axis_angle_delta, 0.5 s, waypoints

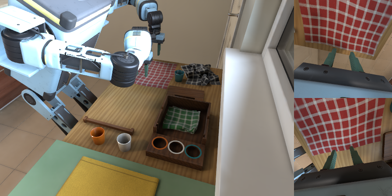R 336 136 59, 1 1 -100, 100 -1 1, 42. L 332 387 61, 1 0 -100, -100 1 -1, 42. Base. Camera 651 -705 605, -25 74 -62, 95 32 0

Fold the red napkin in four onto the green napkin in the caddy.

right position: 0.1 -0.3 -4.9
left position: 0.1 -0.3 -4.9
base: 0.0 0.0 0.0
